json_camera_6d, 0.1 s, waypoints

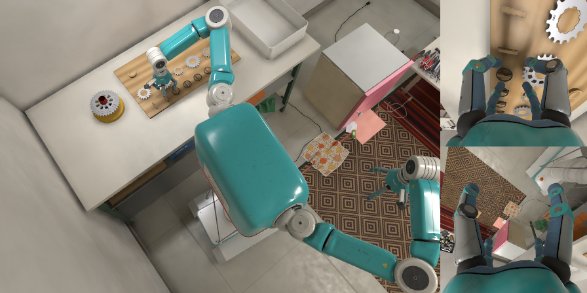R 567 140 1066, 1 37 93, -49 -81 33, 126, tips 0 -73 123, 72 0 123, 0 72 123, -72 0 123. L -257 -279 1472, 1 38 93, -100 6 -1, 53, tips 0 34 123, 33 0 123, 0 -32 123, -32 0 123. Base. Camera 1332, -1 -37 -93
{"right": {"position": [0.567, 0.140, 1.066], "rotation": [-0.873, 0.457, -0.169, -0.487, -0.808, 0.331], "gripper": 0.126, "thumb": [0.000, -0.073, 0.123], "index": [0.072, 0.000, 0.123], "middle": [0.000, 0.072, 0.123], "ring": [-0.072, 0.000, 0.123]}, "left": {"position": [-0.257, -0.279, 1.472], "rotation": [0.062, 0.924, -0.376, -0.998, 0.061, -0.014], "gripper": 0.053, "thumb": [0.000, 0.034, 0.123], "index": [0.033, 0.000, 0.123], "middle": [0.000, -0.032, 0.123], "ring": [-0.032, 0.000, 0.123]}, "base": [0.000, 0.000, 0.000]}

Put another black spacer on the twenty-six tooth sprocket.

{"right": {"position": [0.568, 0.140, 1.066], "rotation": [-0.872, 0.458, -0.172, -0.489, -0.807, 0.332], "gripper": 0.126, "thumb": [0.000, -0.073, 0.123], "index": [0.072, 0.000, 0.123], "middle": [0.000, 0.072, 0.123], "ring": [-0.072, 0.000, 0.123]}, "left": {"position": [-0.238, -0.280, 1.480], "rotation": [0.000, 0.925, -0.381, -1.000, 0.006, 0.016], "gripper": 0.053, "thumb": [0.000, 0.034, 0.123], "index": [0.032, 0.000, 0.123], "middle": [0.000, -0.032, 0.123], "ring": [-0.032, 0.000, 0.123]}, "base": [-0.001, 0.000, 0.001]}
